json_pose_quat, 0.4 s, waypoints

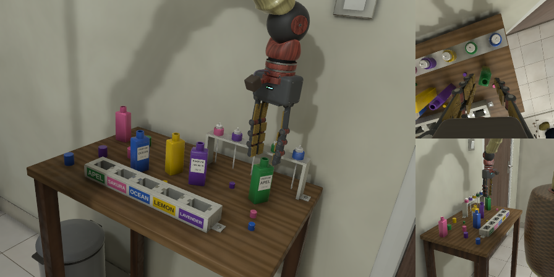R 700 -268 131, 1 0 -100, 1 -100 0, 46. Base. Camera 110 -671 433, 65 66 -38, 73 -68 9
{"arm": {"position": [0.700, -0.268, 0.131], "rotation": [0.002, -1.000, -0.004, -0.003], "gripper": 0.046}, "base": [0.000, 0.000, 0.000]}

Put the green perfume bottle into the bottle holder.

{"arm": {"position": [0.701, -0.268, 0.142], "rotation": [0.002, -0.990, 0.142, -0.002]}}
